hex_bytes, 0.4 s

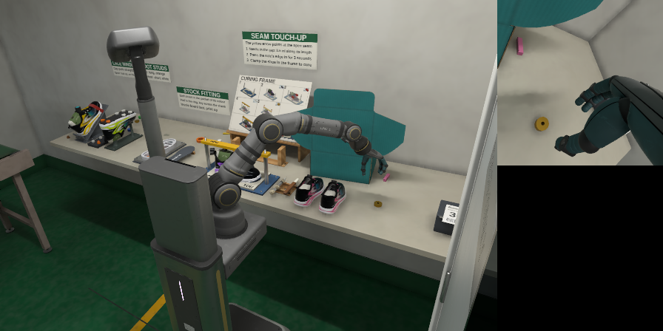R 429 758 1260, -1 100 -1, 99 1 12, 50, tips 13 8 105, 18 71 105, 3 70 105. Base. Camera 922, -3 48 87, 100 7 0

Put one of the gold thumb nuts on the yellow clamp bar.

7EB835B1281D80E9385F5800800800800800800800800800800800800
